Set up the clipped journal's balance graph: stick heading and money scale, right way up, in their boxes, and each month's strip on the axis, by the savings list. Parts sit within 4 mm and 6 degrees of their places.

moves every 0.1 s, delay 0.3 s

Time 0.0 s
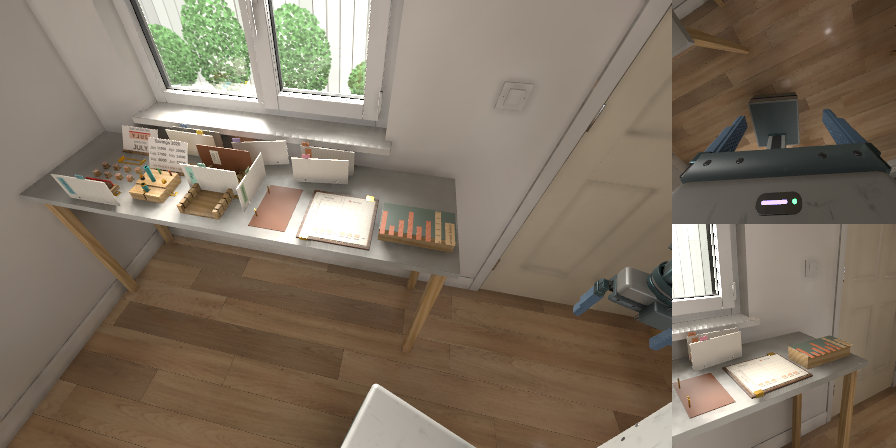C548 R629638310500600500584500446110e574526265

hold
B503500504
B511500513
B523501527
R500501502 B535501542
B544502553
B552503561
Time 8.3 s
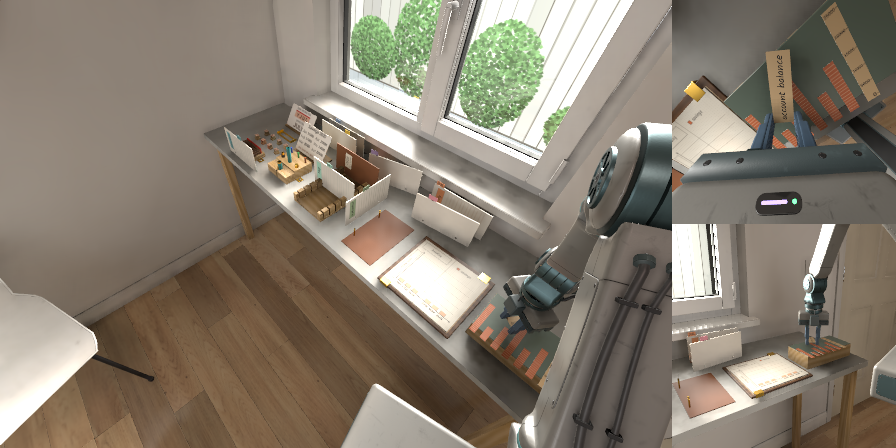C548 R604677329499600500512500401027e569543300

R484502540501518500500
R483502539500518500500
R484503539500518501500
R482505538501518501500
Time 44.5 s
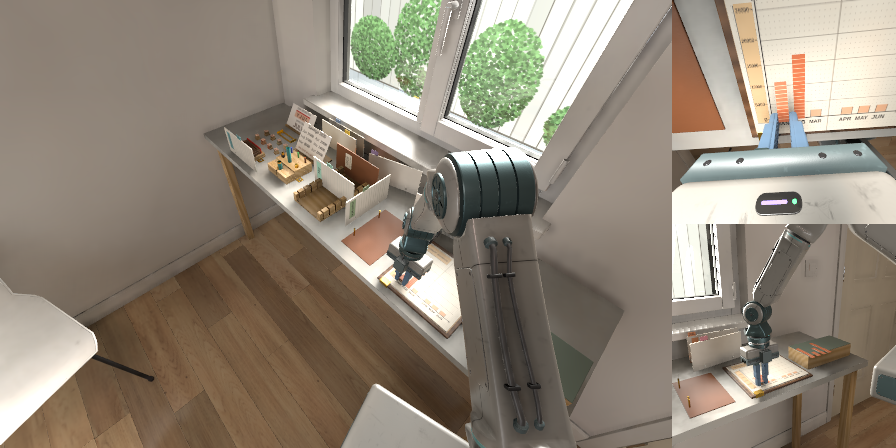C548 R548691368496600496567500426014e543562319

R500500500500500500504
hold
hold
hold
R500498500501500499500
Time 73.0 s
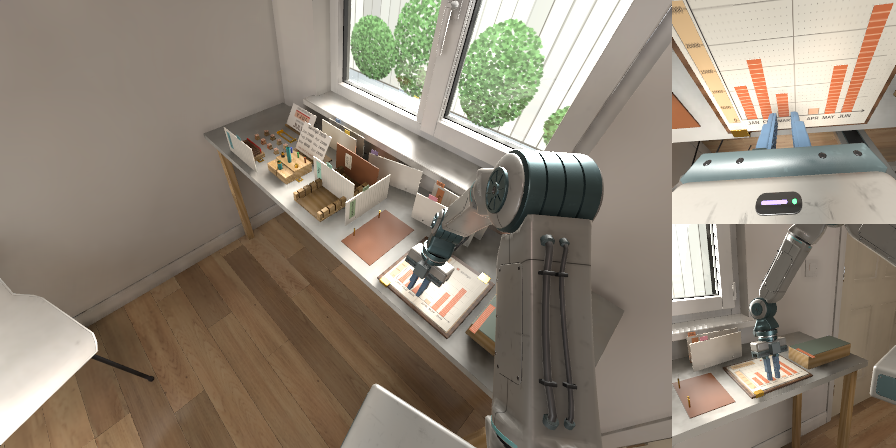C548 R555690359481597484566500425018e560562319

R510504501505500491500
R504506500503500496500
R502507500
R500507500500500499500
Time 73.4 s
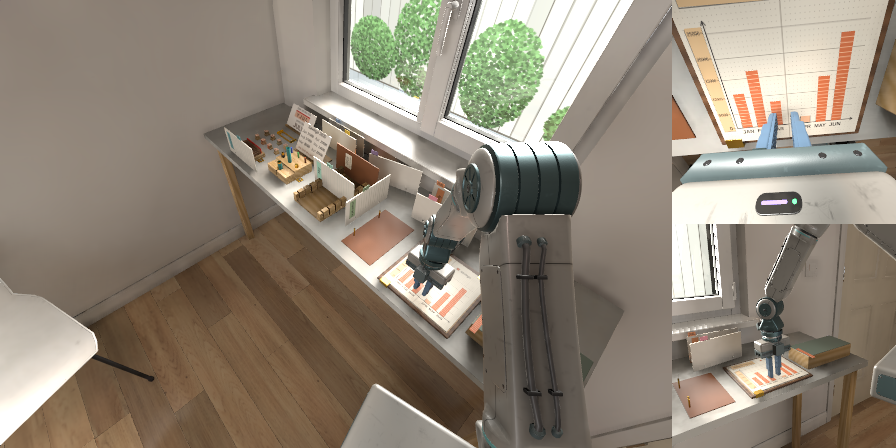C548 R560690360499600495567497426018e551557316

hold
hold
hold
R500499499
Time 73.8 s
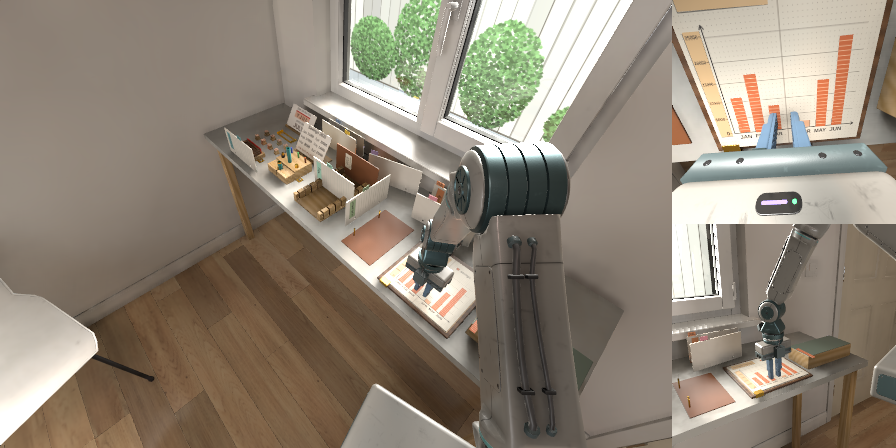C548 R561692360503600498567496426018e548558317

R501493498
R504483493
R509475487
R516474477501500501500
R522476468
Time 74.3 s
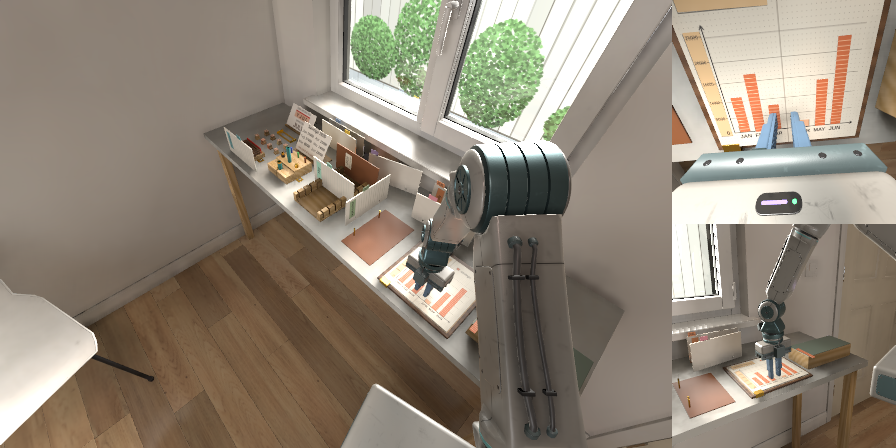C548 R561691359503600497567496425018e548557316

R526481463501500501500
R526486462
R526488462501500501500
R526489462
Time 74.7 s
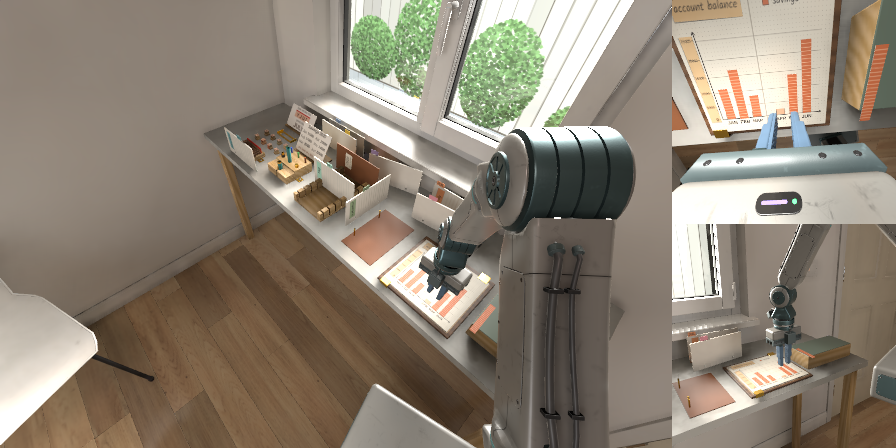C548 R567680350502600498567497425018e553547306

R522496467500500501500
R517504476
R509511488
R503514496
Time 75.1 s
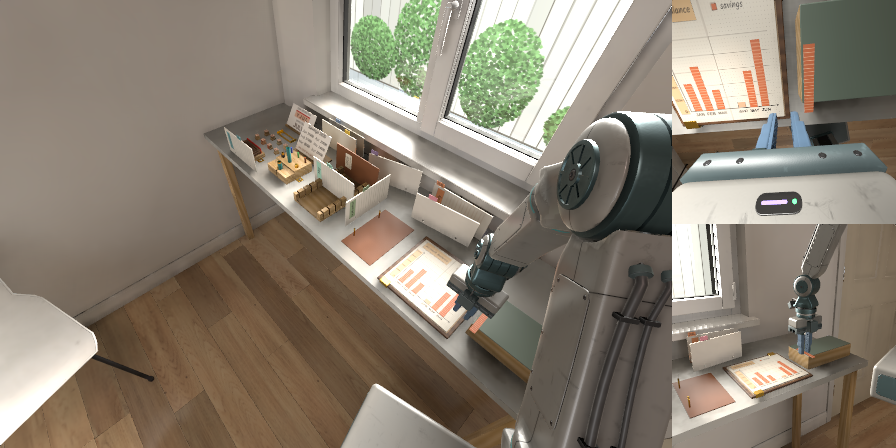C548 R579674333501600500567499425018e561538295

R500510499500500500500
R500503500
hold
hold
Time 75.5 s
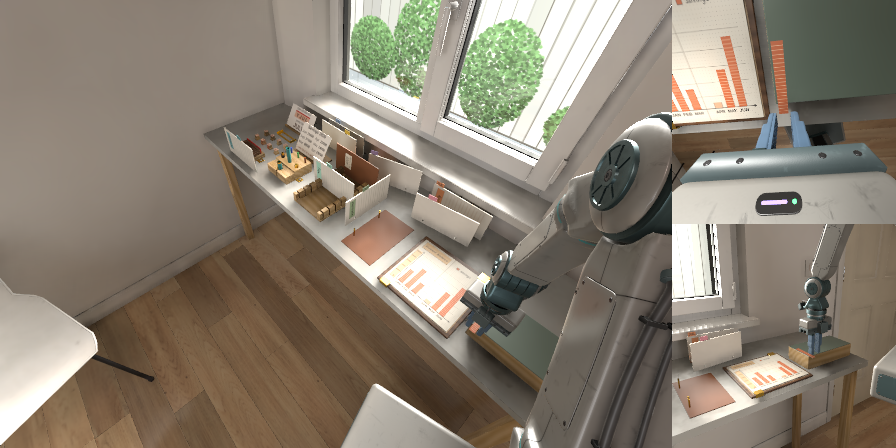C548 R583678327500600500567500426018e567539295

hold
hold
hold
R500502500
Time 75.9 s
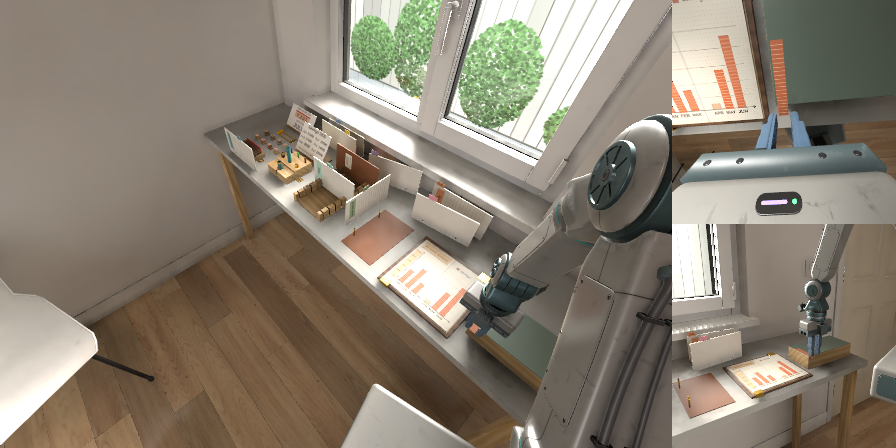C548 R583679326500600500567500426018e567539296

R500504500
R500505500
R500506501
R500508500
R500509500
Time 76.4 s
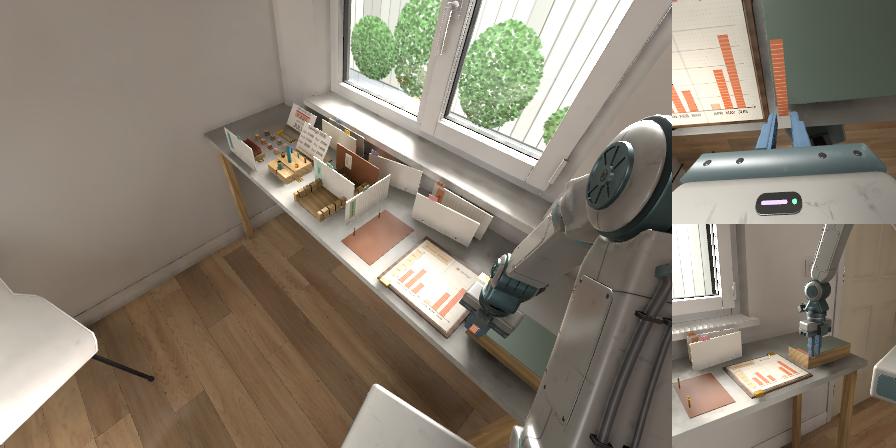C548 R583680326500600500567500426018e567540296

R500506500
hold
hold
R500500500500500500493
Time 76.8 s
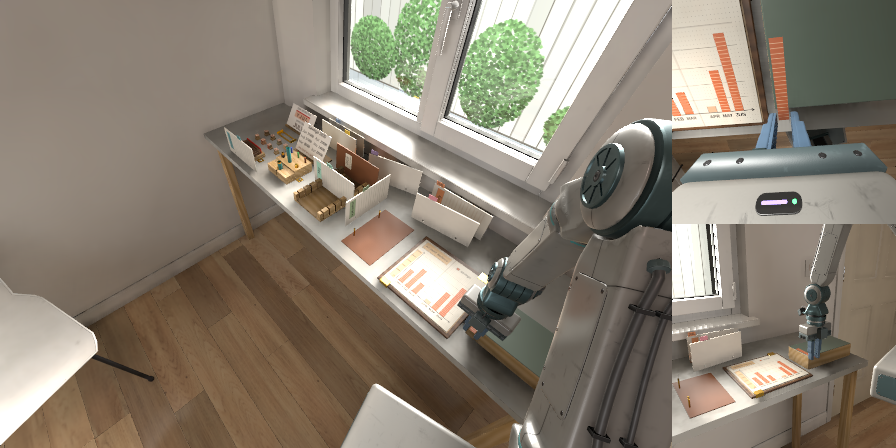C548 R583683327500600500567500426018e568542299

hold
R500499500
R500497500
R500496500
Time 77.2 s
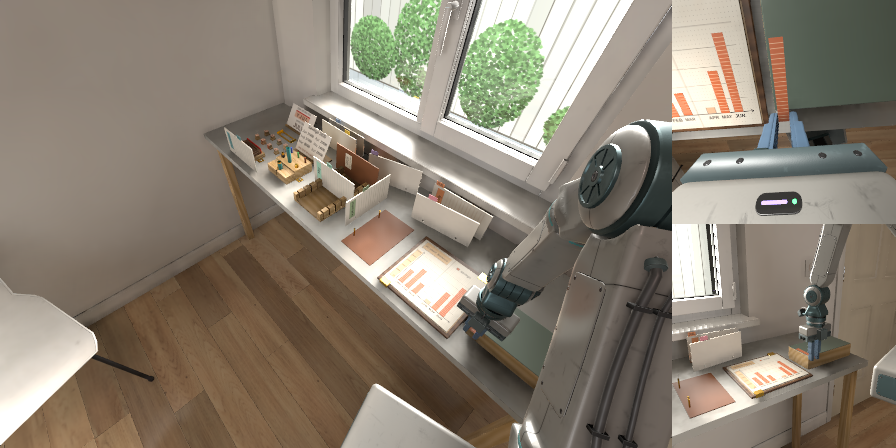C548 R583684327500600500567500426014e569543299

R500497500
hold
hold
R500499500
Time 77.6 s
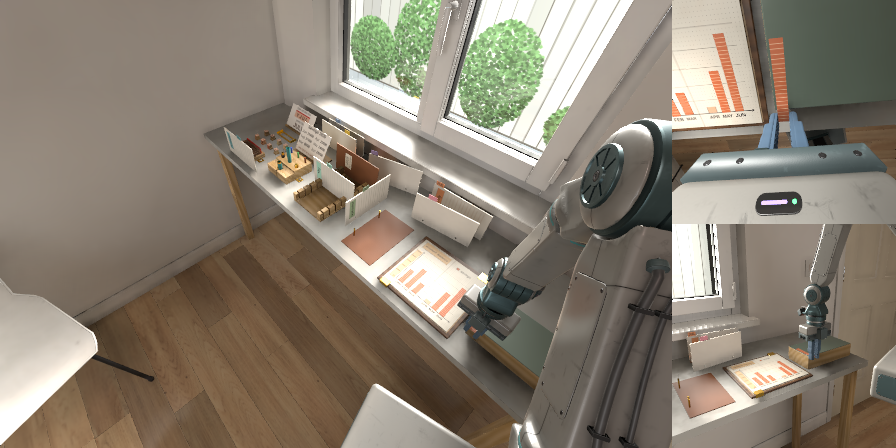C548 R583683327500600500567500426014e568542298

hold
R500499499
hold
R500498499
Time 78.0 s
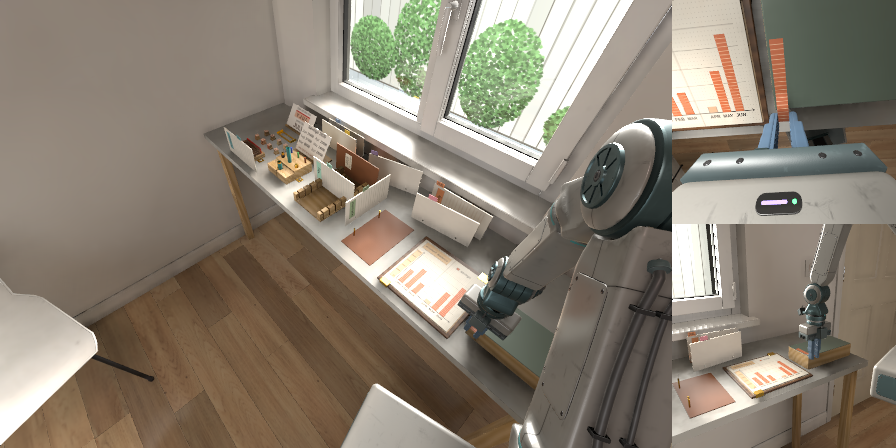C548 R583682327500600500567500426014e568542298

R500493500
R501488501
R503480503
R505473505
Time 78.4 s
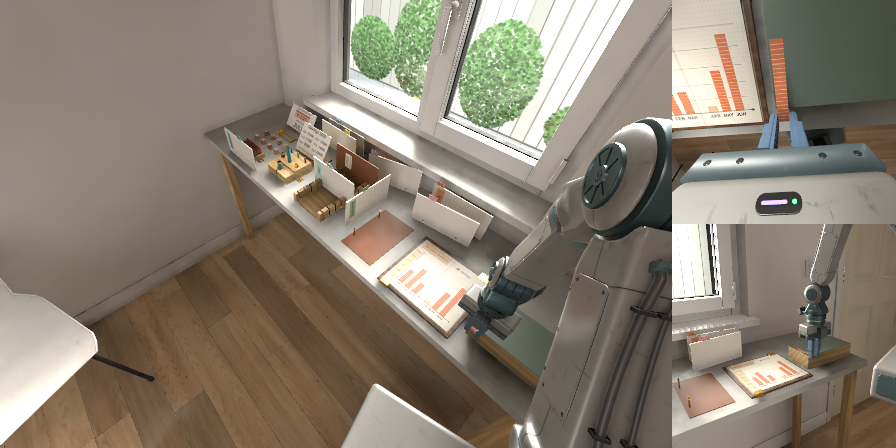C548 R583682327500600500567500426014e568541298

R506468506
R505467509
R495476521
R485489534
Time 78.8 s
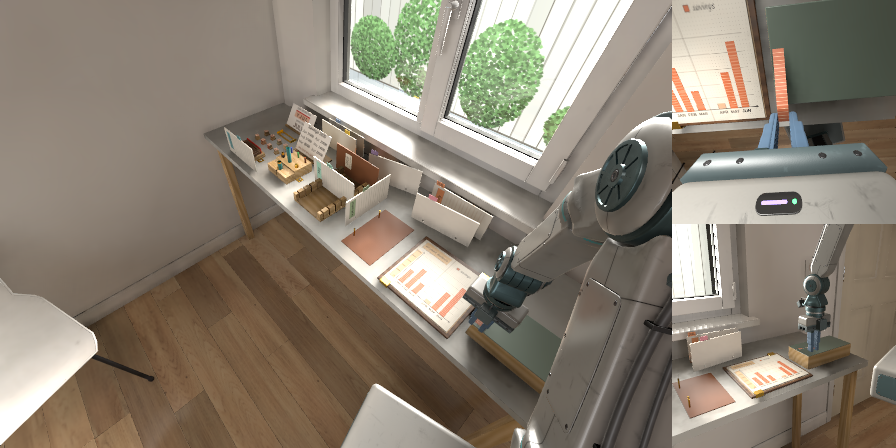C548 R584675327500600500567500426014e566537292

R479502540
R478510539
R479516537
R481519533
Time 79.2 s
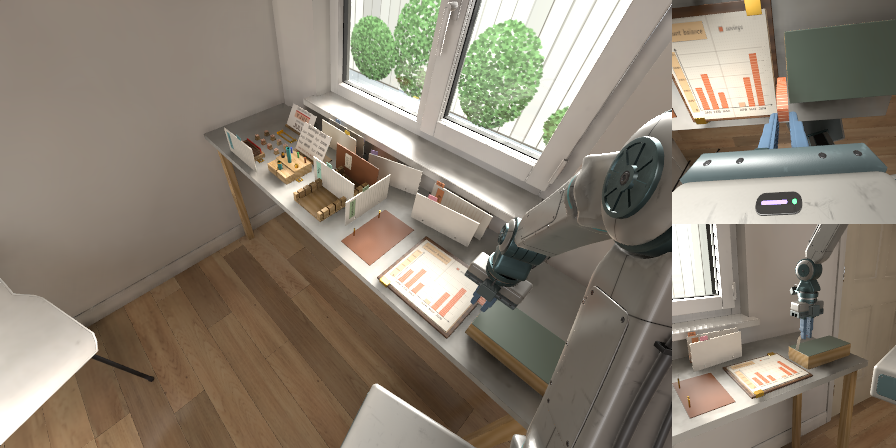C548 R583664335500600500567500426014e561534289

R485519526
R490516519
R495510510
hold
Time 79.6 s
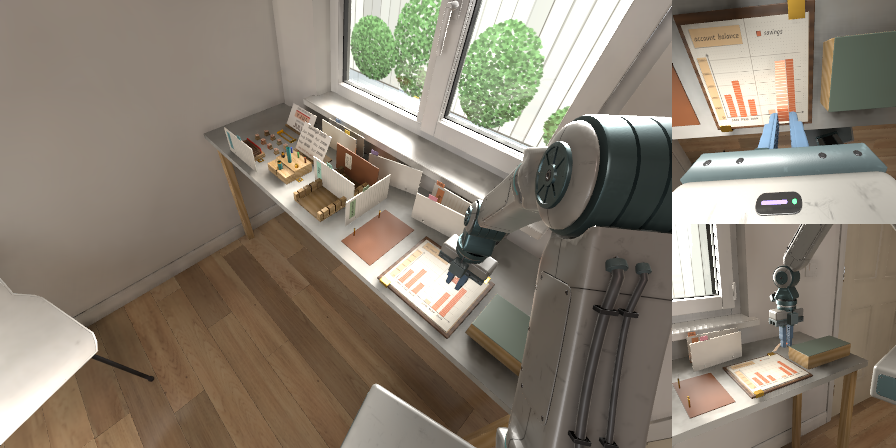C548 R574668351500600499567499426014e557542301

hold
hold
R500500500
hold
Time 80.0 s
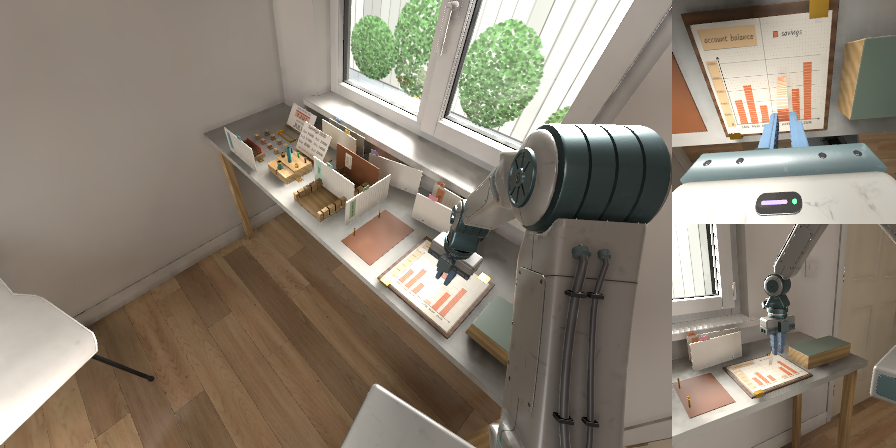C548 R571674358500600500567500426014e556546306

hold
R496509497
R492518493500501500500
R487523489
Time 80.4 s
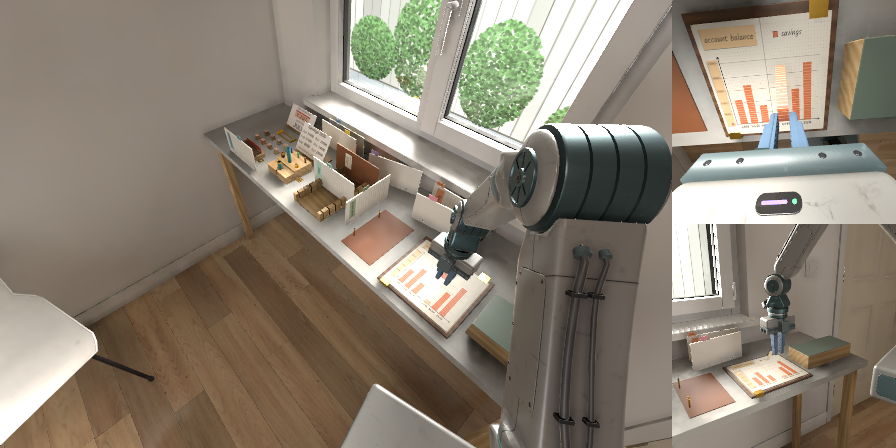C548 R571674358500600500567500426014e556546306

R485523486
R486523487
R490523491
R494519495
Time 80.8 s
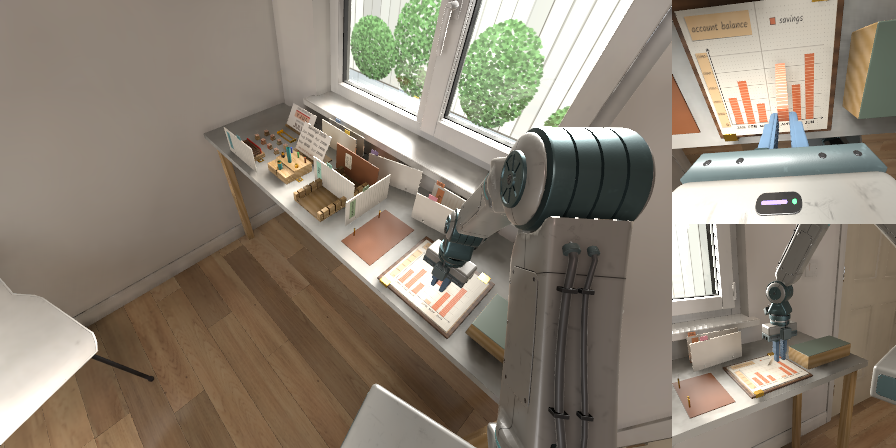C548 R568680355500600500566500425014e555548308

R497513497
R499506499
hold
hold
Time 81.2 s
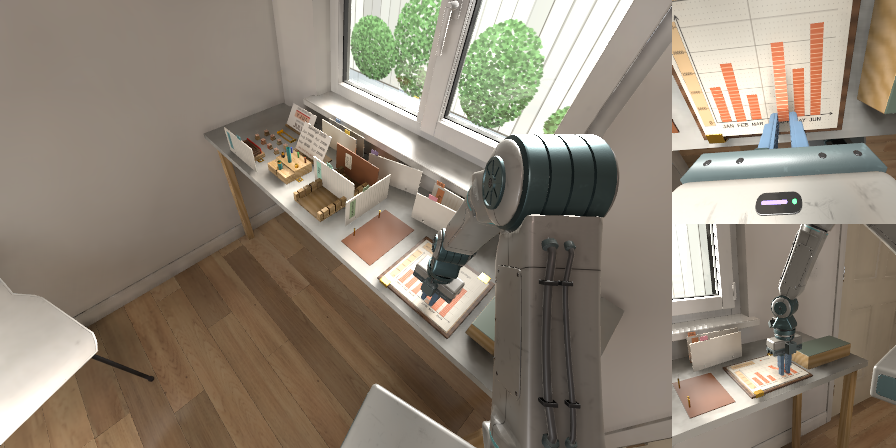C548 R563689351500600500566500425014e554553312

hold
hold
R500500500501500500504
hold
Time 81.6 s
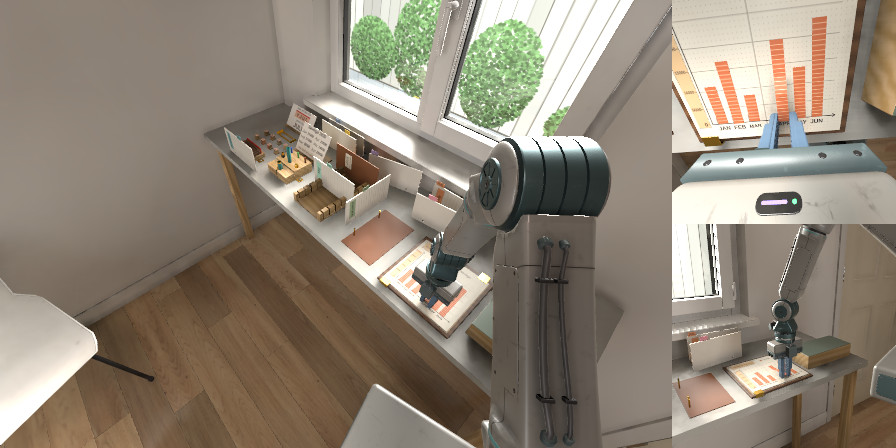C548 R563692351500600500566500425014e554554313

hold
hold
R500498500
R501496501
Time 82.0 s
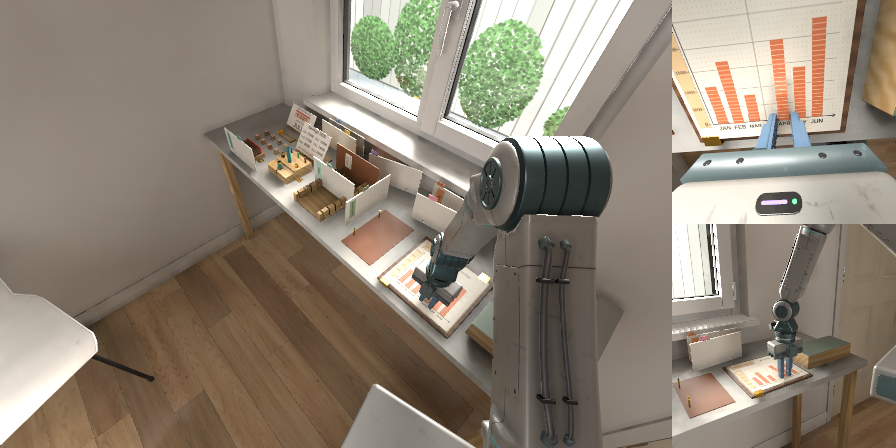C548 R563692351500600501566500425018e554554313

R505495507500500501500
R511495516501500502500
R515497521502500502500
R514501521
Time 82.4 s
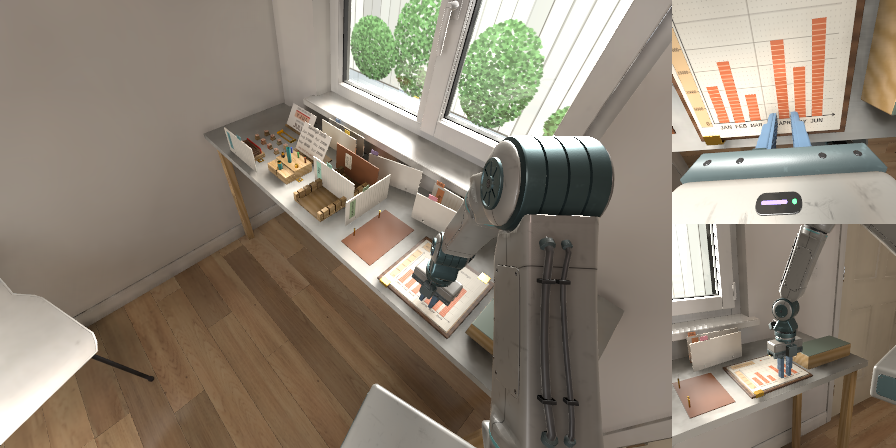C548 R563691351500600501566500425018e554553313

R510503517501500501500
R506504509
R503505503
R500507501
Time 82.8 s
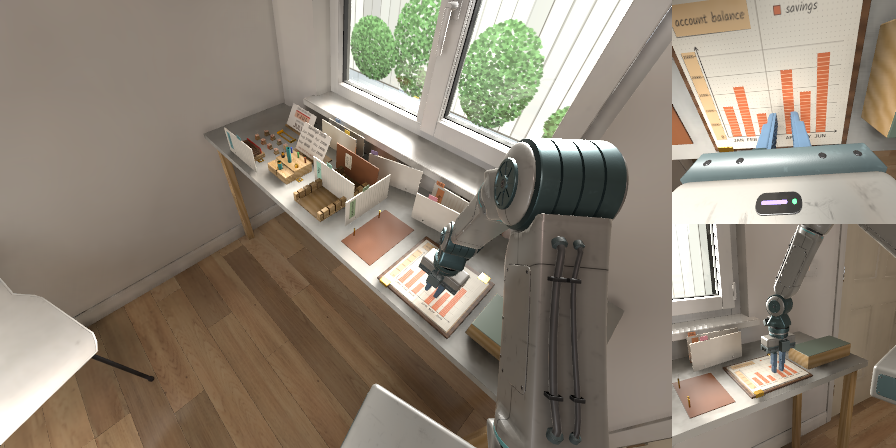C548 R567690358498600502566503425018e559555314

R499506501
R500505500
hold
hold
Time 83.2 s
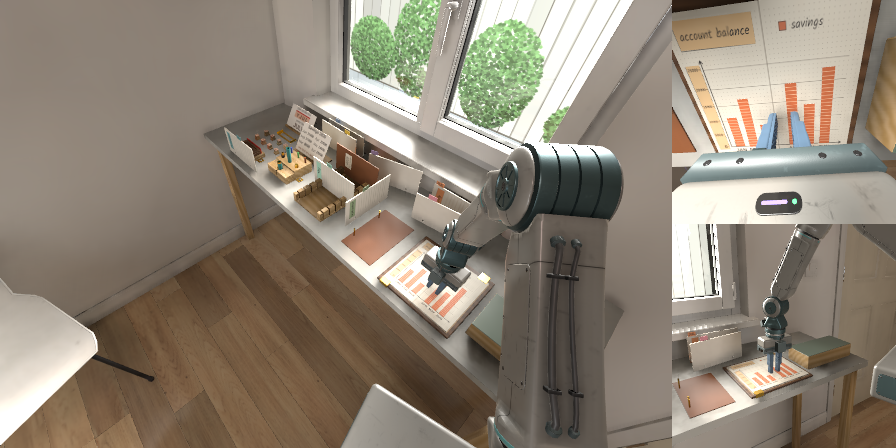C548 R570692362497600503566504425019e561558316

R499499500
R499491500
R498479498
R496468495
R491460492499500499500
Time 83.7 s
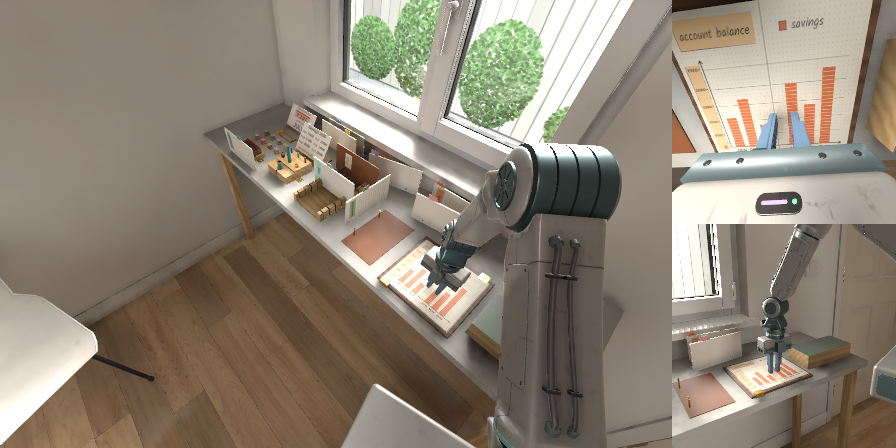C548 R570692361498600503566504425018e560558316

R488455489
R485455486498500498500
R486459486
R491476492
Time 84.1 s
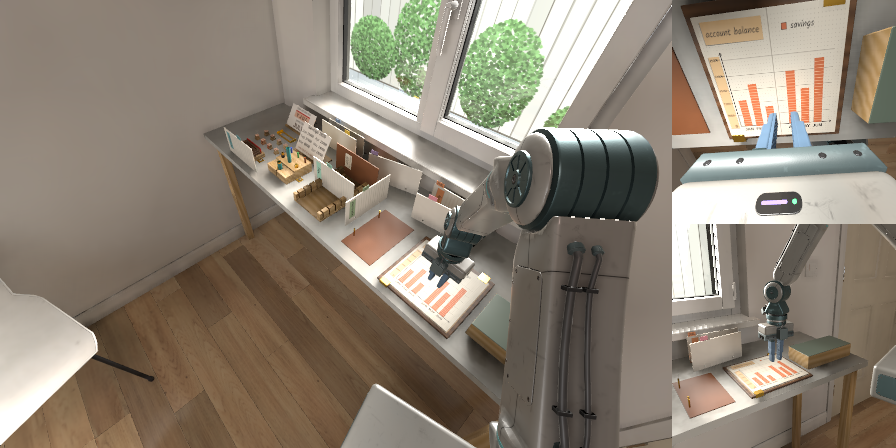C548 R567677359498600502566503425018e557549308

R498492497499500500500
hold
hold
hold
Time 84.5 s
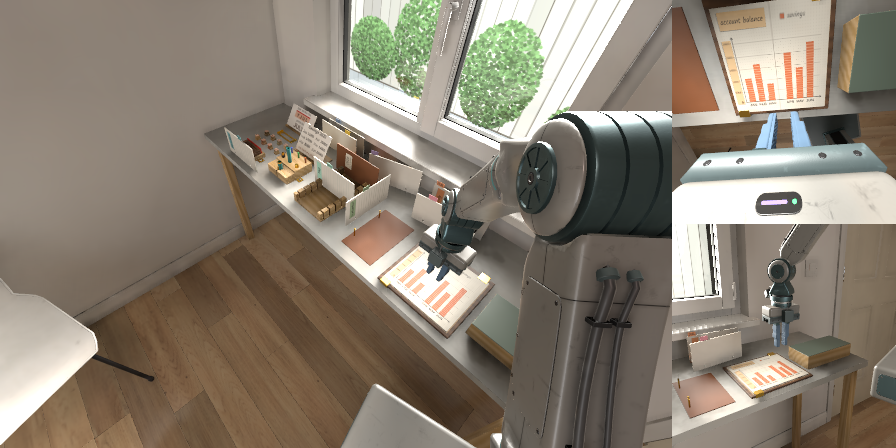C548 R562663355500600501566501425018e551538297

hold
hold
hold
hold
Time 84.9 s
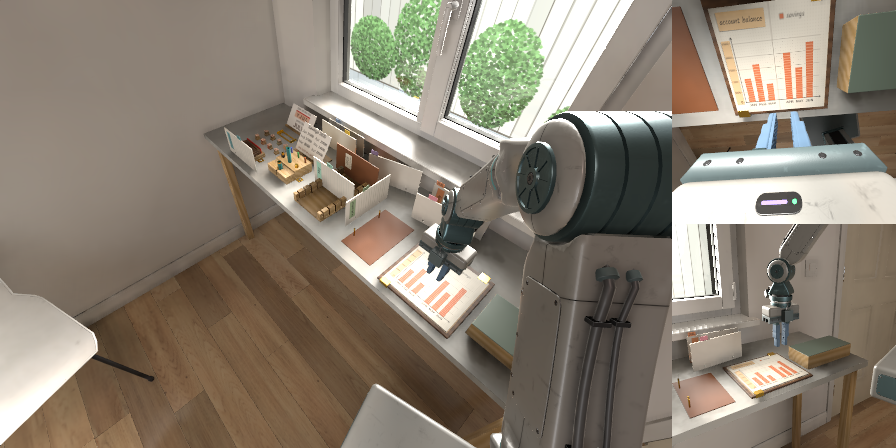C548 R562663355500600500566501425018e551538297

hold
hold
hold
hold
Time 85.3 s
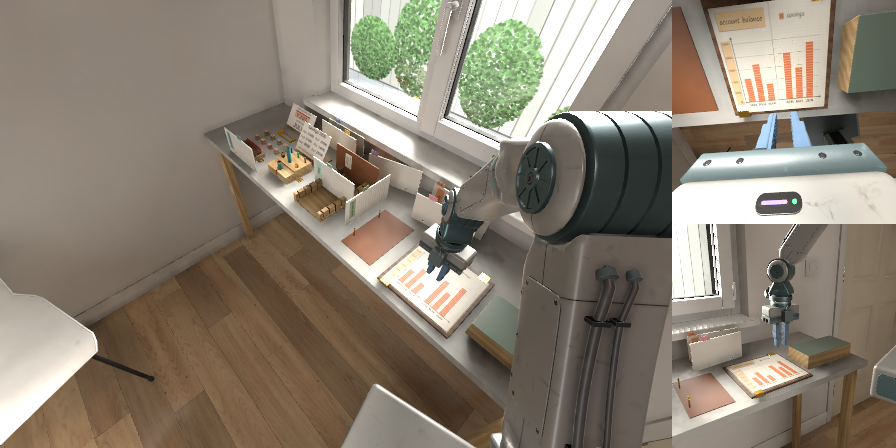C548 R562663355500600500566501425018e551538297

hold
hold
hold
hold
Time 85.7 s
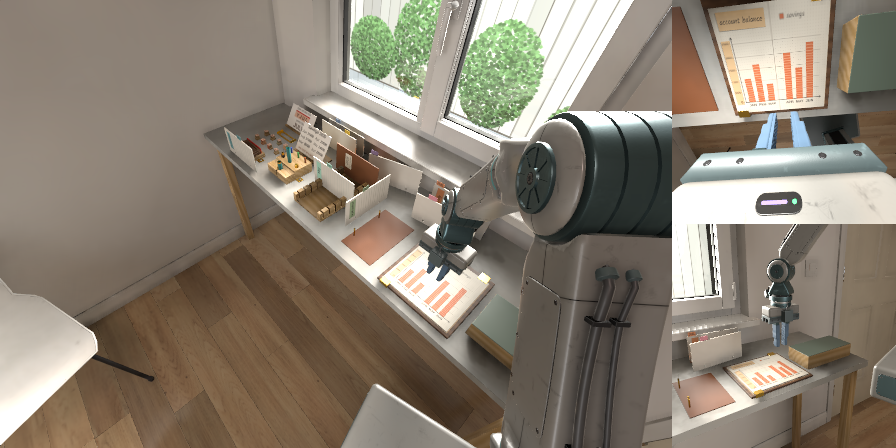C548 R562663355500600500566501425018e551538297

done
